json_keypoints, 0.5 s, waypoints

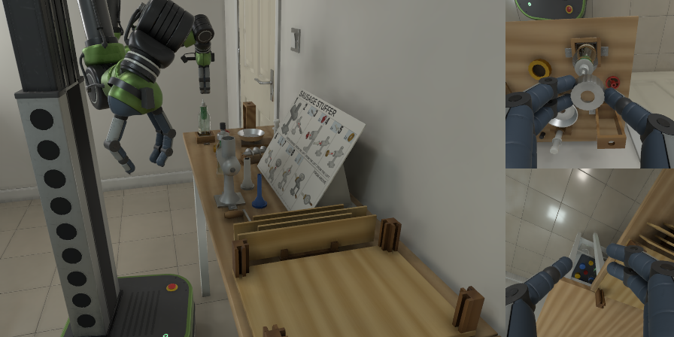R 241 -604 279, 0 0 -100, 77 63 0, 37, tips 0 -28 145, 12 26 147, -12 26 147. L 333 304 212, 0 -1 -100, -2 100 -1, 30, tips 0 23 145, 12 -24 147, -12 -25 146. Base. Camera 372 -1279 545, 8 91 -40, 100 -10 -1
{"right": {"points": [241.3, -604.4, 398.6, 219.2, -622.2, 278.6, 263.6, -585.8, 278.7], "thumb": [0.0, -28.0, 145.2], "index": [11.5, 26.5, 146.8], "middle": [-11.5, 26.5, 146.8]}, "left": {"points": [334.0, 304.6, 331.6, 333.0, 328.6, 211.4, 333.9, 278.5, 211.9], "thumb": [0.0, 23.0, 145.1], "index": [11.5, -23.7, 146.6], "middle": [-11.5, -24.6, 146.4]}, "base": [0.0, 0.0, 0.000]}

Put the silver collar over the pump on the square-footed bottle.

{"right": {"points": [240.6, -604.5, 398.7, 218.5, -622.4, 278.6, 263.2, -585.8, 278.8], "thumb": [0.0, -27.6, 145.5], "index": [11.5, 27.2, 146.8], "middle": [-11.5, 27.2, 146.8]}, "left": {"points": [343.9, 295.5, 331.7, 343.8, 311.5, 211.5, 343.5, 276.4, 211.9], "thumb": [0.0, 11.5, 141.8], "index": [11.5, -12.2, 143.6], "middle": [-11.5, -14.8, 143.6]}, "base": [-1.4, 0.0, 0.024]}
